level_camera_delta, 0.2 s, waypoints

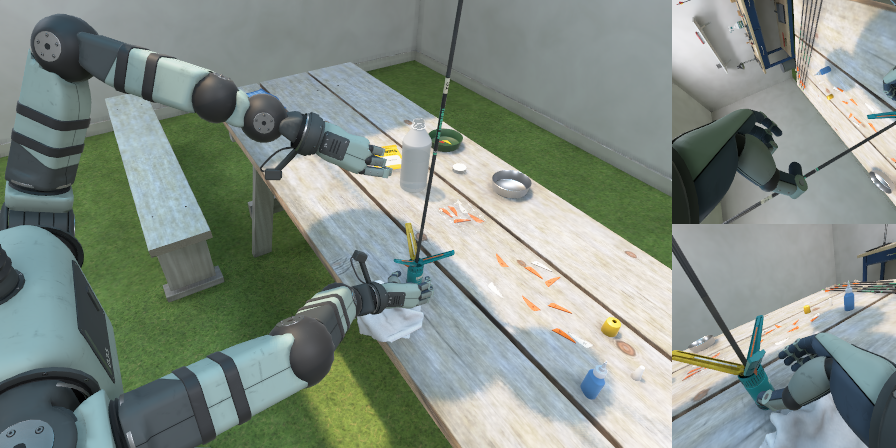R 147 740 688, 35 40 85, 93 0 -38, 52, tips 12 6 105, 18 71 106, 4 70 105, -10 70 102. L 52 410 643, 60 53 60, -71 0 70, 29, tips 13 -11 91, 13 -67 91, 5 -37 62, -9 -34 55. Camera 1571, -2 64 77, 100 3 0

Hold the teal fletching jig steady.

R484482463500500500510t500496500i500506500m499506500r500507500 L500500500t500500500i500500500m500500500r500500500
